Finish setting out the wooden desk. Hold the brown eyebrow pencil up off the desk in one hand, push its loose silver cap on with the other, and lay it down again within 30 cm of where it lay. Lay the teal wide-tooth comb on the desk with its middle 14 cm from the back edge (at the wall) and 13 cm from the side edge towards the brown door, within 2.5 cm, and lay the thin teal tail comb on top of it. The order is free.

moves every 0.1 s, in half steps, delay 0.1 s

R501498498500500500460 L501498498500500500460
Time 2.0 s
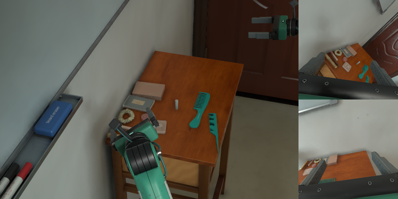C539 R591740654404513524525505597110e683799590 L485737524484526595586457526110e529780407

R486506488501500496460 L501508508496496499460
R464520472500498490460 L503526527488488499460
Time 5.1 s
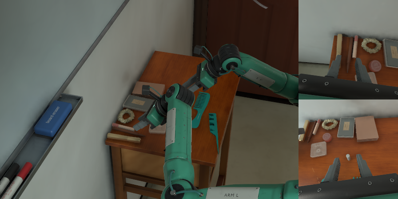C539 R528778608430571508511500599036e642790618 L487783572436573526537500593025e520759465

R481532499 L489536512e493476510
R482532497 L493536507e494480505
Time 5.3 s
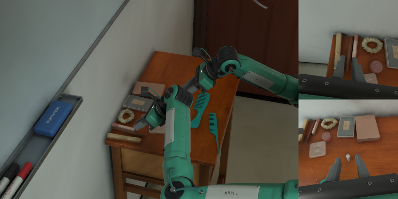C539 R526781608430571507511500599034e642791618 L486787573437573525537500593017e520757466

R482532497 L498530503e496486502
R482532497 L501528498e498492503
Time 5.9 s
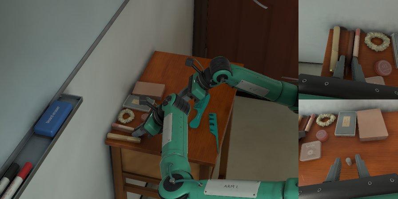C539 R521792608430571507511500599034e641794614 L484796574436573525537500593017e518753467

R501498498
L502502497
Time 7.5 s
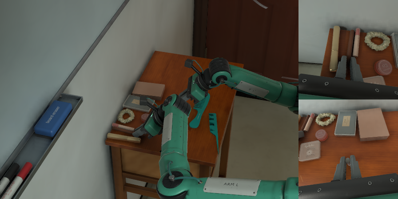C539 R520792608430571508511500599011e640794614 L485796574436573525537500593010e518751467

L529496486e489476495
L536496484e491484491
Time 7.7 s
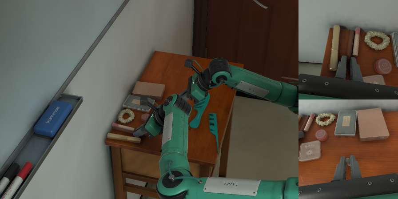C539 R520792608430571508511500599011e640794614 L486796574436573526537500593010e517750467

L534498483
L523498489
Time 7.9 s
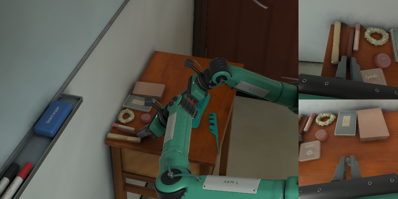C539 R520792608430571508511500599011e640794614 L490796572436573526537500593010e516748466

L509498494498500499510
L503498500500500500506
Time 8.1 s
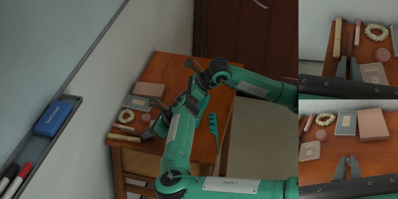C539 R520792608430571508511500599011e640794614 L492796571436573526537500593010e516749465

hold
hold
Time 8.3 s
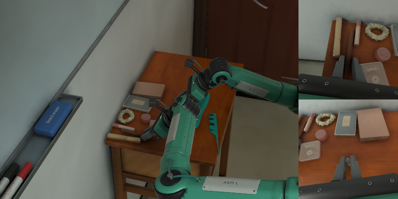C539 R520792608430571508511500599011e640794614 L492796571436573525537501593016e516748465

L500496497
L489494502
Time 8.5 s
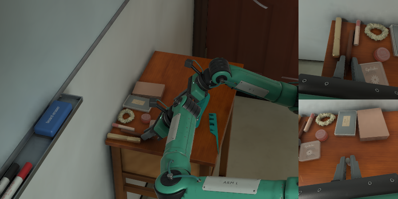C539 R520792608430571508511500599011e640794614 L492796571436573525537500593016e516749465

L478492507
L467494511
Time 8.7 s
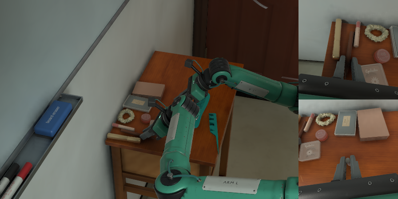C539 R520792608430571508511500599011e640794614 L491796572436573525537500593016e516748465

L464498513
L475502507
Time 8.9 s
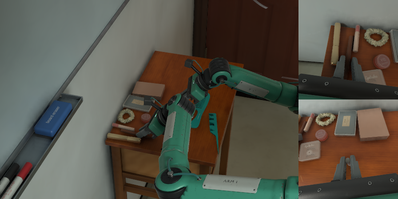C539 R520792608430571508511500599011e640794614 L487796574436573525537500593016e516748466

L492504501
hold
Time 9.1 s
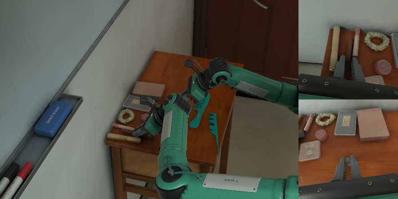C539 R520792608430571508511500599011e640794614 L485796574436573525537501593016e516747467

hold
L502498497500500500484
hold
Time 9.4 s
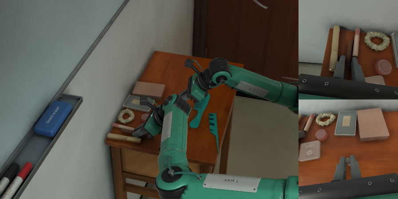C539 R520792608430571508511500599011e640794614 L485796574436573525537501593016e516748467

hold
hold
hold
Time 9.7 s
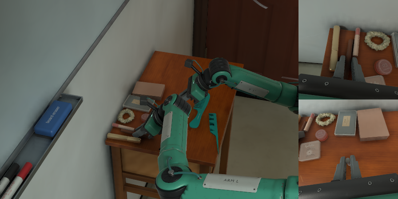C539 R520792608430571508511500599011e640794614 L485796574436573525537501593010e516748467

hold
R501496498 L501492498
R501484498 L501468498
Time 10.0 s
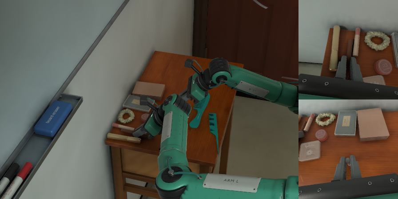C539 R520792608430571508511500599011e640794614 L485796574436573525537501593010e516748467

R501468496 L504444498501498496500
R502452494 L513438499502496487500
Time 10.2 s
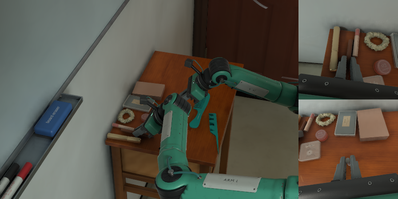C539 R520791608430571508511500599011e640794614 L485794574436573525537501593010e516747467

R501442491502496501500 L521446498505492476500
R502440484504490501500 L529462501506490470500
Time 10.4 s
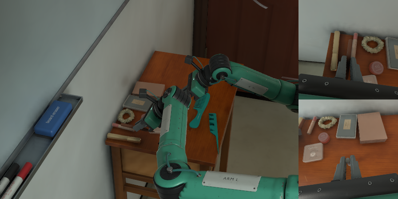C539 R520786607430571508511500599011e638793615 L486788574439575525536498593010e515744467

R503440475506484502500 L532474500507490466500
R503444468506482502500 L533482499505488465500
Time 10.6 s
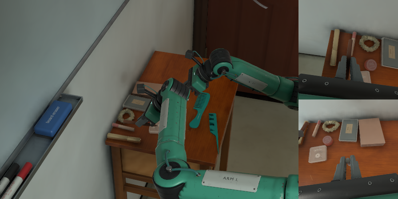C539 R520780606430571507508499600011e636790617 L489784575447581525532493594010e515743467

R505450465505480503500 L533484499505488465500
R505452462507478505500 L533484502505488465500
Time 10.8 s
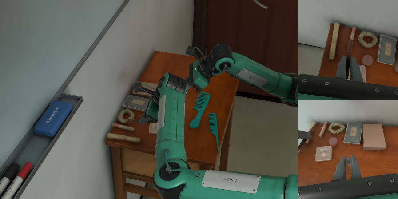C539 R521775603429570504501496600011e634788620 L492782575456587524527487595010e515743468

R505452462508476503500 L533482502508488464500
R505452462508476503500 L534482500508490464500
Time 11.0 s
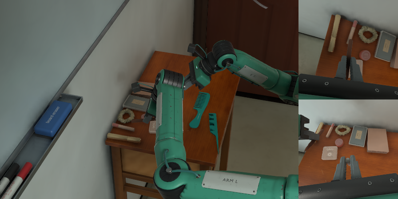C539 R521770599428569500494494600011e632786621 L495780575467591524521482596010e516744469

R504452463508478503500 L533482499505490465500
R504452463508478503500 L534480500505488465500
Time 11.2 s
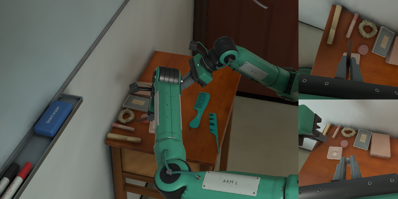C539 R522765596427568495485491598011e630784623 L499779575478594526514477596010e516745469

R505452465506478502500 L535480503507488466500
R507454463506478502500 L533480502507488466500
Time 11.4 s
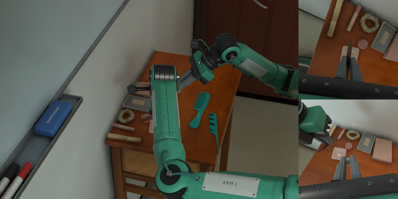C539 R522760592427568492478488597011e627782625 L502777575489596527507474596010e517745470

R507452463508478503500e469484505 L533480502505490465500
R507452463508476503500e466484503 L534480500505490465500
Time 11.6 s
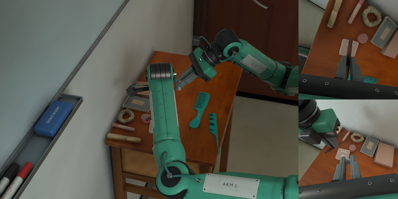C539 R522757589427568488472486595011e625779626 L505775576497596529501471596010e517747470

R504452463508476503500e464482506 L535478503507488466500
R504454463508478503500 L533478502507488466500
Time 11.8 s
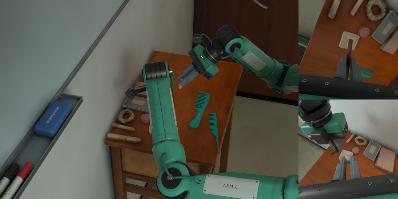C539 R523751585428567483462482591011e621777626 L509773576511594531492470595010e518748471

R505452462507478505500 L533478502507488463500
R508452461507478505500 L532476500507488463500
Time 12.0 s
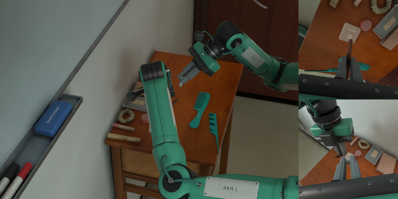C539 R523746581428567479456479587011e617775627 L513771577521592534484469594010e519750471

R507454463506478502500 L533476502507490466500
R505458465506480502500 L533476502507490466500
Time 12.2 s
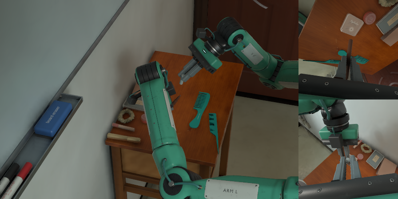C539 R524741578429566475449476583011e614773628 L516769577532587537476470592010e520752471

R505462469506482502500 L530478502506490467500
R505470476504486501500 L526482501505492472500
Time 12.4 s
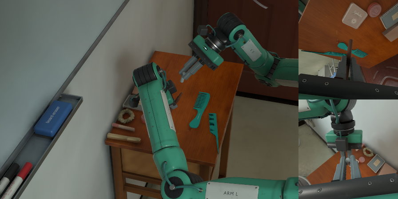C539 R525737574431566472443474578011e609770628 L519766577540582540469471590010e521755471

R504478483503490502500 L520484499505494479500
R504488491502494501500 L511490498503496490500
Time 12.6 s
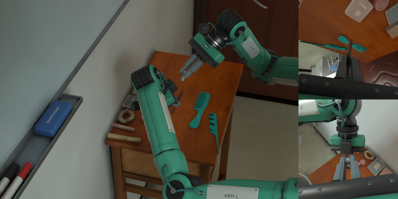C539 R525734572432566469439472574011e606768628 L522764578548577543463473589010e522757471

hold
L501498498500500500500
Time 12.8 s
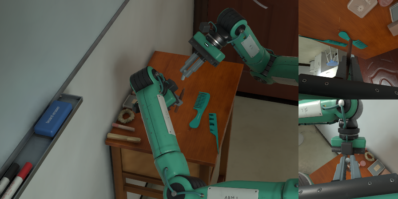C539 R525733571432566468438471573011e606767628 L523763578550574545460474588010e522758471

hold
R502500497
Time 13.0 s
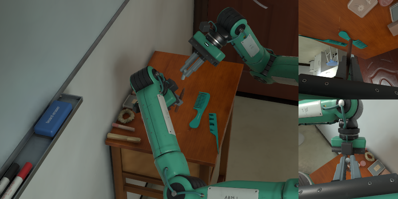C539 R525733571433566468437472573011e606767628 L523763578550574545460474588010e522758471

R507510493
R513520492
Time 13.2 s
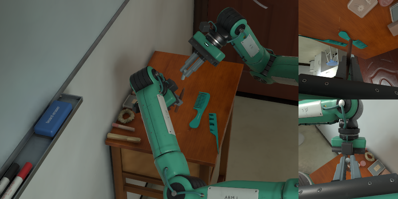C539 R525733571433566468437472573011e606767628 L523764578551574545460474588010e523758471

R512526494
R508526496
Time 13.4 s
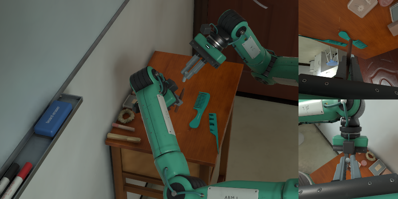C539 R526735570433566468437472573011e608768628 L523764578551574545460474588010e523758471

R503526500
R499524502
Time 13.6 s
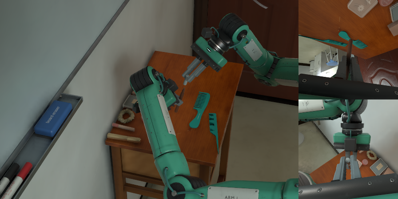C539 R527738570432566468437472573011e610770628 L523763578551574545460474588010e523758471

R496522502e514520490
R496522502
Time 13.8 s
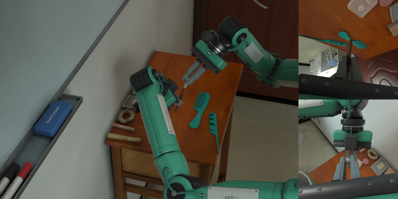C539 R527741570432566468437472573011e612772628 L523764578551574545460474588010e523758471

R496522502
R496520502
